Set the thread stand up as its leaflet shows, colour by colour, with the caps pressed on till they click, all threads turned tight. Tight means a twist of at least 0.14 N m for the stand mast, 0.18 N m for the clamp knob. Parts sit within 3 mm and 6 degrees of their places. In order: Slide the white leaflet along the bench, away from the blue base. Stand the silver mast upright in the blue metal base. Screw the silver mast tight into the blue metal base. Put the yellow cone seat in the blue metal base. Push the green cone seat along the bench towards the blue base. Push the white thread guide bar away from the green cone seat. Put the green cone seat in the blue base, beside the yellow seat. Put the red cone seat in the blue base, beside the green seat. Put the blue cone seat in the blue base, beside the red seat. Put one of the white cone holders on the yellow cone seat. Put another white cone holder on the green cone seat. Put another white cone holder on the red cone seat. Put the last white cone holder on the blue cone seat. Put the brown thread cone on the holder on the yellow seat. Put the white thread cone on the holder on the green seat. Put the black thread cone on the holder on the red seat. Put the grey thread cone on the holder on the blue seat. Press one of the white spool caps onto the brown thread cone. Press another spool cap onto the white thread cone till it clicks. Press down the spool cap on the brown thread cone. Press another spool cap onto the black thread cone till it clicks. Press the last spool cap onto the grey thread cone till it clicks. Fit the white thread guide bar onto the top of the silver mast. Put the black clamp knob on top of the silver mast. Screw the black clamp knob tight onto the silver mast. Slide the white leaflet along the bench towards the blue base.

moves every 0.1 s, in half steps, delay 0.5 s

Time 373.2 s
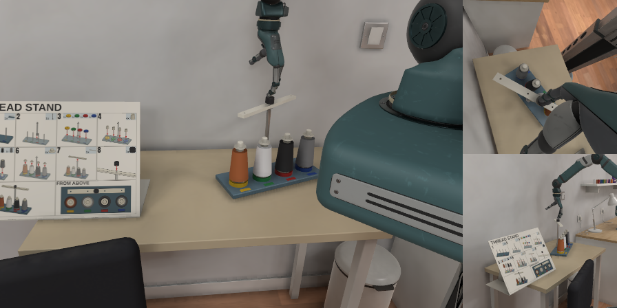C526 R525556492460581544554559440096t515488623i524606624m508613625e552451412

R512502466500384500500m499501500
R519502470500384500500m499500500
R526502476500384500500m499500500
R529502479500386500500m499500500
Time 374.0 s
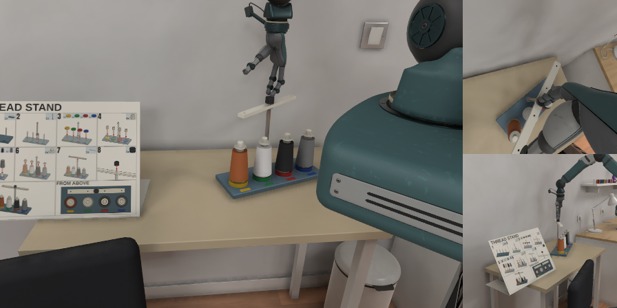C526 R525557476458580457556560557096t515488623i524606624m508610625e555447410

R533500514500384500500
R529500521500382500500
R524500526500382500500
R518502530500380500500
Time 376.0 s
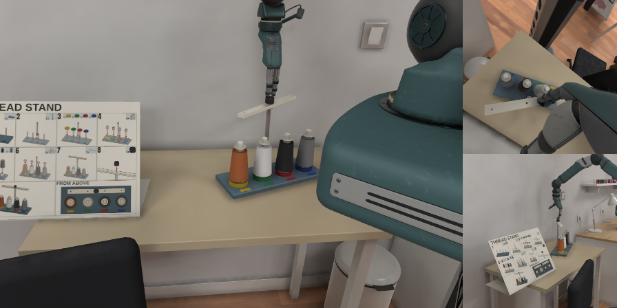C526 R532557496495580560507560420096t515488623i524606624m506607625e552453414

R502518501500504500500
R508516500500526500500
R516514501502554501500m501502501
R525514499502586501500i500502499
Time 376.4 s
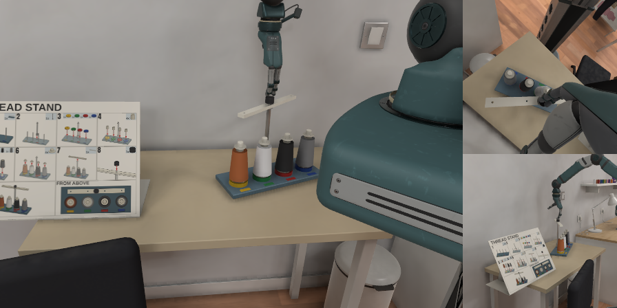C526 R532557496493580560509560420096t515488623i524606624m506607625e552453414

R531514493502608501500i500503499m501504501
R533514487502620501500i499504499
R531514480502624501500m501506500
R524514474502626501500i499504498
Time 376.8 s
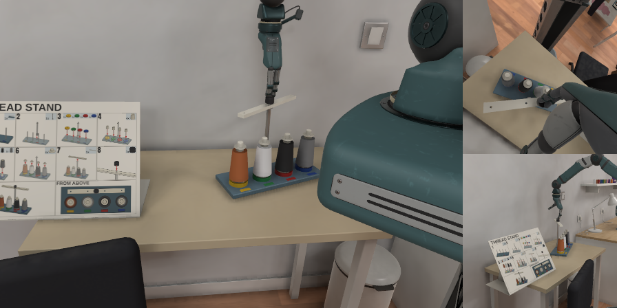C526 R534558495504580559495560420096t515488623i524604625m506604625e552454415

R519514470502624501500i499504498m501507500
R512514468502624501500i499505498m501508500
R506514466500624500500m500509500
R498514466500624500500m499510499
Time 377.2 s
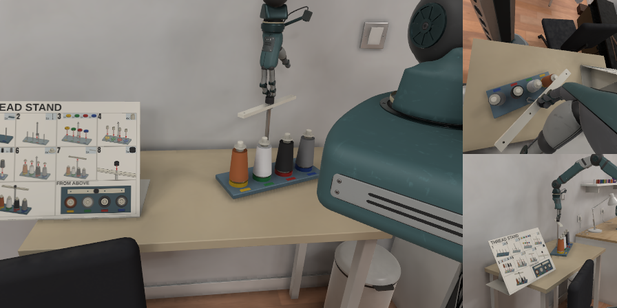C526 R541558491546580539440560447096t515488623i524604625m506603625e553454416

R489514467498622499500i499505498m499510499
R481514472498620499500i499505498m498511499
R476514474498620501500m498512498
R472514481496620501500m498513498
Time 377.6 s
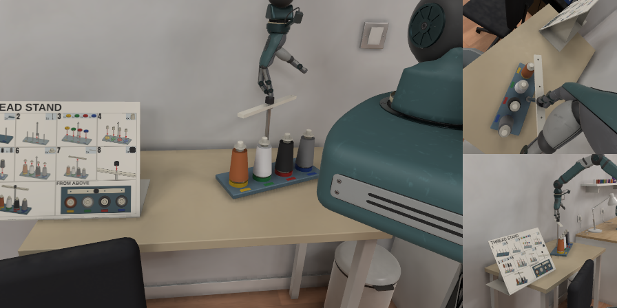C526 R544558482559580492421560512096t515488623i524604625m508603626e555452415

R469514487496620501500i500505498
R466514494494618500500m499513498
R465514500494618500500m500514497
R467514507494618500500i501503499
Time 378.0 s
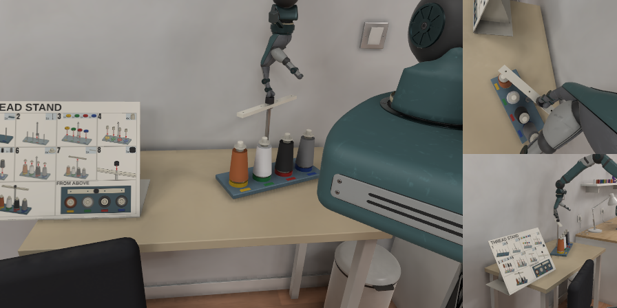C526 R539558475533581451456559568096t515488623i523605624m507603626e556449412

R467514511496616501500i501502499m501514497
R472514519496616501500m501514498
R476516524496616501500i501501500m502514498
R481516530496616501500
